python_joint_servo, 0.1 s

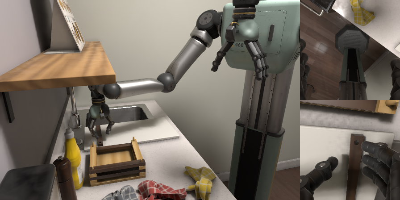R joints 32 16 6 64 56 -104 -49, 580 -473 981, 1 1 -100, 94 -34 0, 37, tips 0 -28 145, 23 26 147, 0 26 147, -23 26 147. L joints 133 23 -104 120 -73 36 -82, 406 63 1327, 0 0 -100, 0 -100 0, 126, tips 0 76 145, 23 -74 147, 0 -74 147, -23 -74 147. Torso joints 939. Base. Camera 1057 343 1465, -66 -67 -33, -71 70 -1
right.servo_j([0.562, 0.285, 0.106, 1.113, 0.973, -1.808, -0.854])
right.gripper.move(0.037)
right.move_thumb(0.000, -0.028, 0.145)
right.move_index(0.023, 0.026, 0.147)
right.move_middle(0.000, 0.026, 0.147)
right.move_ring(-0.023, 0.026, 0.147)
left.servo_j([2.319, 0.405, -1.812, 2.097, -1.272, 0.622, -1.438])
left.gripper.move(0.126)
left.move_thumb(0.000, 0.076, 0.145)
left.move_index(0.023, -0.074, 0.147)
left.move_middle(0.000, -0.074, 0.147)
left.move_ring(-0.023, -0.074, 0.147)
torso.move(0.939)
base.move(0.000, 0.000, 0.000)

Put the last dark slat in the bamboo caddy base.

right.servo_j([0.594, 0.278, 0.174, 1.031, 0.982, -1.728, -0.814])
right.gripper.move(0.036)
right.move_ring(-0.023, 0.027, 0.147)
